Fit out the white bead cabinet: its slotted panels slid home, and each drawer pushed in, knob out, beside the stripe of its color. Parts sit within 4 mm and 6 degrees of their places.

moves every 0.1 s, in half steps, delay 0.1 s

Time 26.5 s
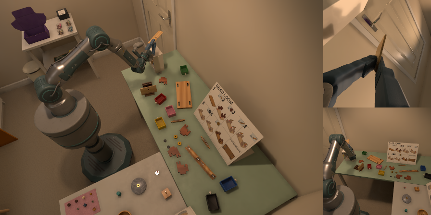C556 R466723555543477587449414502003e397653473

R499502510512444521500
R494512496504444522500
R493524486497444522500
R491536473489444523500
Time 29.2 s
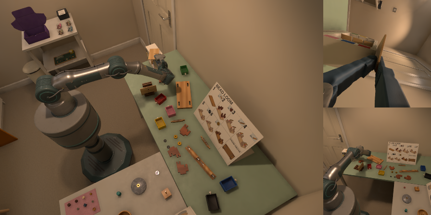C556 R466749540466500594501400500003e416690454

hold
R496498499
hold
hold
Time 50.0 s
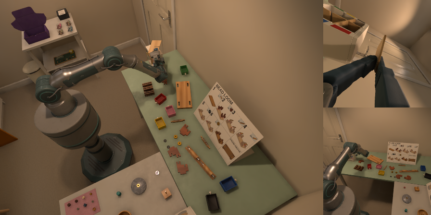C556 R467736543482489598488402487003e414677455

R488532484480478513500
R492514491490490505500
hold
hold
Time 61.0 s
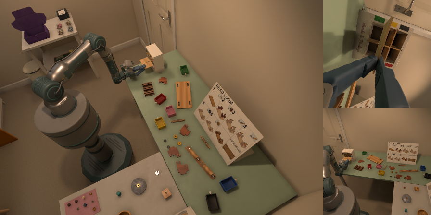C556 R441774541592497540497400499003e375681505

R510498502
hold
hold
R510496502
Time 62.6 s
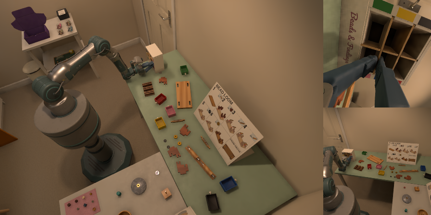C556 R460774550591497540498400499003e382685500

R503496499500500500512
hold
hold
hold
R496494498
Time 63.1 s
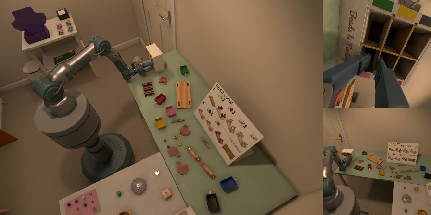C556 R460774550592497540498400499018e382685500

R496488498
R489486495
R476490489
R455496478
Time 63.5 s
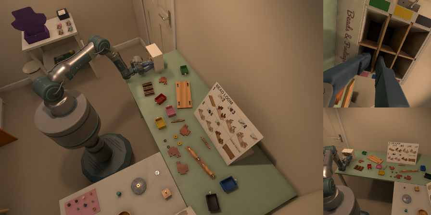C556 R459773549591498540498400499018e382683500

R433496468
R435498469
R462498483
hold
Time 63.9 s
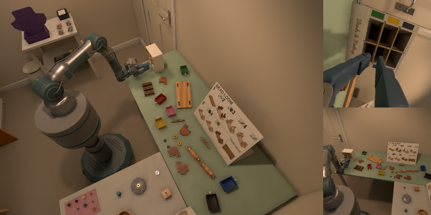C556 R447772544591498541498400499018e378680503

hold
hold
R521482468487516499540
R541466437472530499540
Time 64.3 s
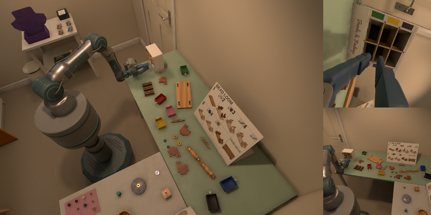C556 R448773544592498540498400500018e378680503

R551452411462542502540
R549452398458546507531
R540452388457548514500
R530454383458546519500
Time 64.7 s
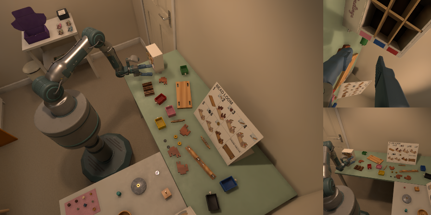C556 R456765529598505517501403523061e379669500

R515456381459546526500
R502460380460544530500
R485464382464542536500
R472468385468538542500
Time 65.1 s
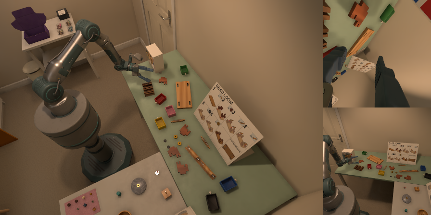C556 R460757506596521483526415545073e379652493

R464472403476532542500
R462478423482526538500
R473488454490516525500
hold
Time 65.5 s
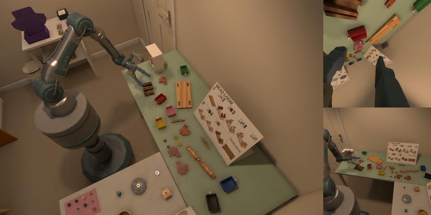C556 R454751485580542457560437550073e376638485

hold
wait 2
R498496498
hold
R498496498
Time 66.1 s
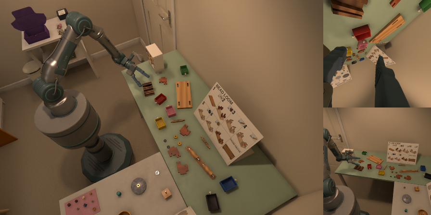C556 R453751484578543455562439549073e376636484

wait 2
B501497500
B503490500
B506479500
B510467500
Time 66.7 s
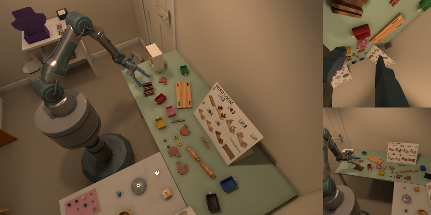C556 R454751484578543455562439549073e377636483

R504498496500500500500 B513456501
B516447501
B518440500
B519435500
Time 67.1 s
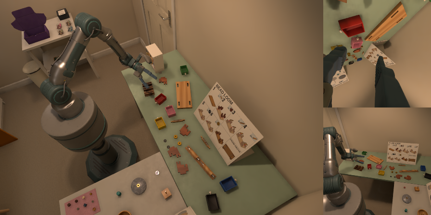C556 R470751478579543455562439550073e393636477

B520432500
B520432500
B520433500
B519437500
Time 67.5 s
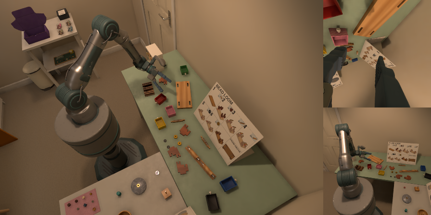C556 R493751469578543455562439550073e419636467

B518443500
B515451500
B512460500
B509470500
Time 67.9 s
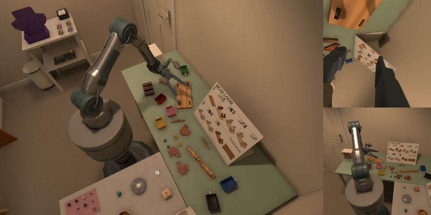C556 R519751459578543455562439550073e441636458

B505482500
hold
hold
hold
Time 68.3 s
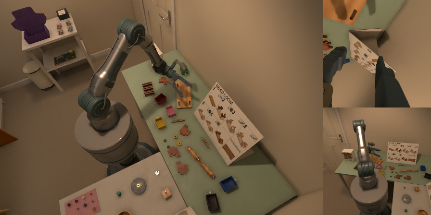C556 R527751455578543455562439550073e449636455

hold
hold
hold
hold
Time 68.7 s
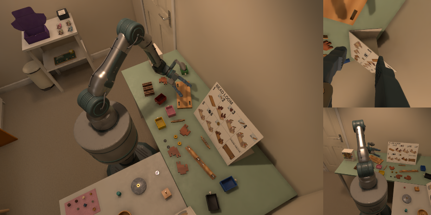C556 R527751456578543455562439550073e449636455

R480520479497506514500
R463542459494514531500
R444560448493516545500
R436566450496516550500
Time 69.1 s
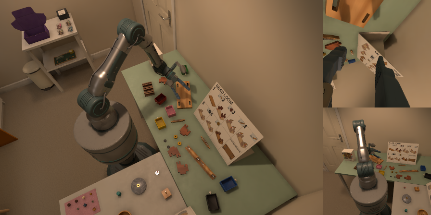C556 R522757451570551450572449547073e450636454

R426568457501516554500
R422566468508516555500
R421564484513514554500
R423560498519510552500
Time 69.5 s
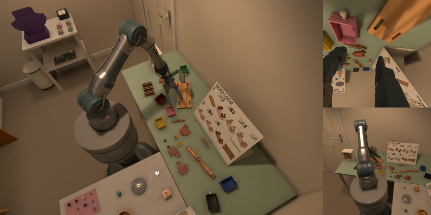C556 R510769444545570445588474540073e453636452

R434550511522508544500
R447536516522506533500
R469520511515504519500
hold
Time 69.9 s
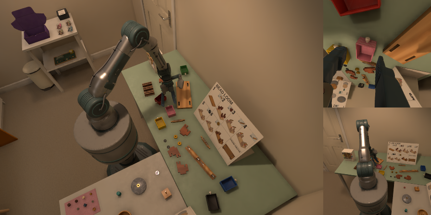C556 R496780445517587454595499533073e456636449

hold
hold
R497516497
R496534492499500502500
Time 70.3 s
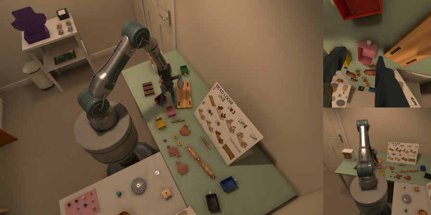C556 R495781445515588455595500532073e456636448

R494544492
R496536492
R492528493
R491520495
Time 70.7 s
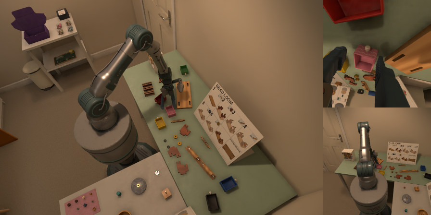C556 R495789444514588455595501532073e459642450

R492510497500498500500
hold
hold
R498498499500500500460
R498498499500500500460
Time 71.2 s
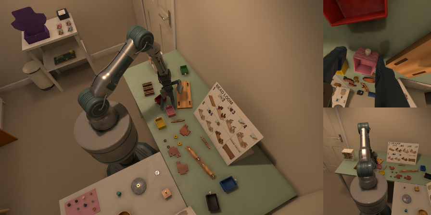C556 R494791443515588455594501533073e460644451

R498498499500500500460
R498498499500500500460
R498492499500500500490
R498468499500500500490
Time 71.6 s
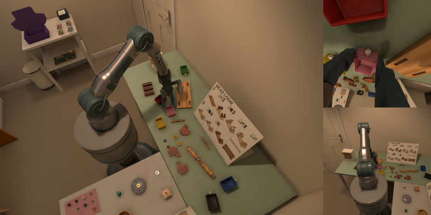C556 R494791444514588455594501533055e460644451

R498440499501500498490
R496416499
R497410497
R497436497
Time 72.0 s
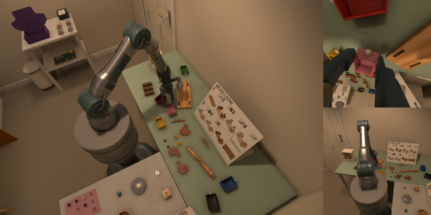C556 R494784444515588455594500533055e456635448

hold
hold
hold
hold
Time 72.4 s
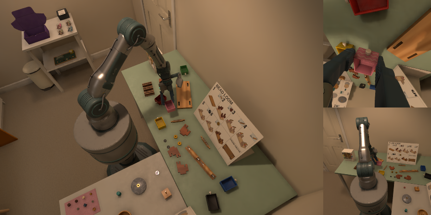C556 R494774443515588455595501533055e453630445

hold
hold
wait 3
R499498502
hold
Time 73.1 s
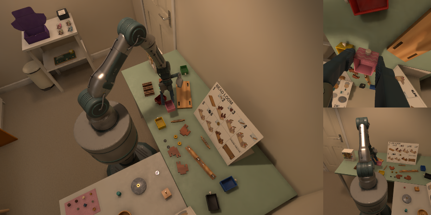C556 R494774443515588455595501533055e453630445

hold
hold
R487500536500486500500
R478502575501468498500
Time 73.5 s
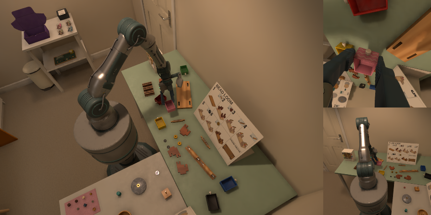C556 R494774444515588455595501533055e453630445

R465502607501456496500
R457502615504452497500
R449504616505452498500
R443504613506452499500
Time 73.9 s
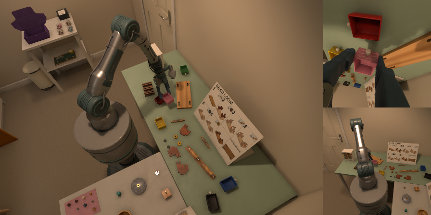C556 R487775465529588463580499560055e444631455

R436504608506454499500
R431504605506454500500
R426504600503454500500
R421502597503454500500
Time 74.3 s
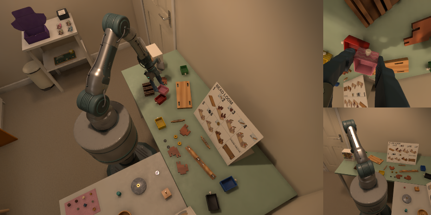C556 R476776484539589475560497580055e431632464

R416502594503456501500
R413502591504456503500
R414504592503452503500
R419506593501450504500
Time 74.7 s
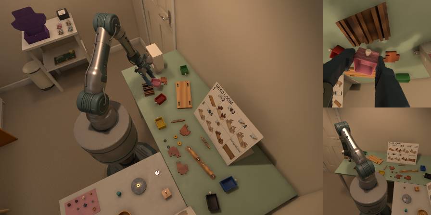C556 R457777506545589491529496596055e418633471

R423506596499448502500
R429506602496446503500
R434504606496444500500
R440506607496444500500
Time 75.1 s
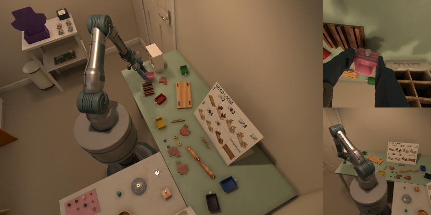C556 R442779527544590505492498600055e407636476

R450502596496448500500
R459502579496456499500
R478498546498474499500
hold
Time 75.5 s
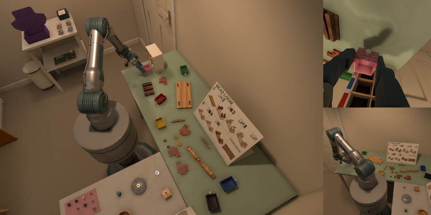C556 R432780545541590516460502591055e401642480

hold
R502496496502500501500
hold
hold
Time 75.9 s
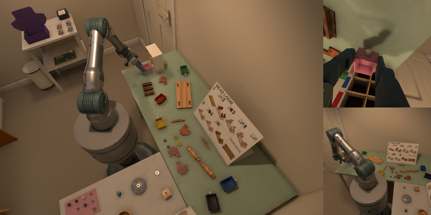C556 R432780546541590517458501591055e401643480

R513496502502500496500
R525496508
R529498509502498496500
R523496507502498496500
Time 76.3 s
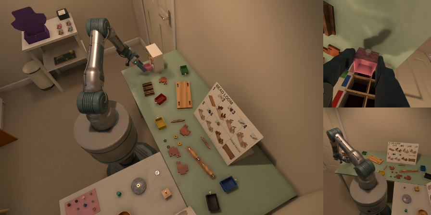C556 R434780547542589518458501591055e401643481

R514496502
R513496502
R512498503
R513498504
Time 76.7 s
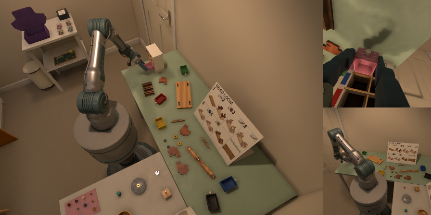C556 R438780548543588519457501590055e403644481

hold
R504496497
hold
hold
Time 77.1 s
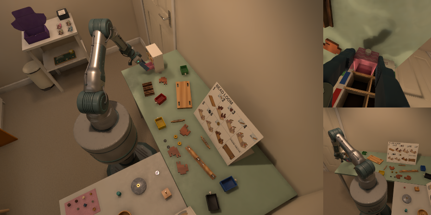C556 R439780549543588519457502590055e404645481

hold
hold
hold
R502496496
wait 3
R509496500499502502500
R516496503498502504500
R523496507497502505500
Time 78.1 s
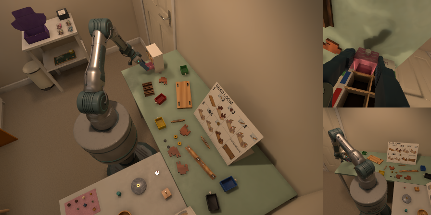C556 R440780549543588519458502591055e405645481

R527496508
R531496510
R531496510500500500527
R520496505
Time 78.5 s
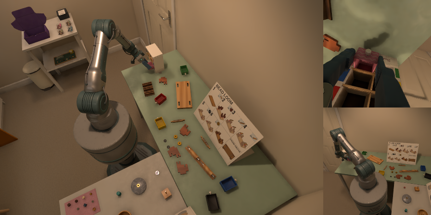C556 R445780552541590517458502591055e408646481

R509498500
hold
hold
hold
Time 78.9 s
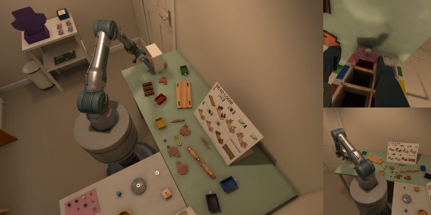C556 R447780553541590517458502591082e410647481

R497496496500500500508
R481496493
R464496487
R449498478501500498500
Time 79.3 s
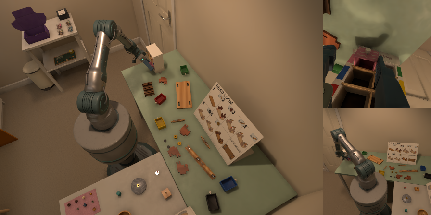C556 R446780553541590517458502591090e409647481

R448500471
R466504459504500497500
R494508453
R517512455
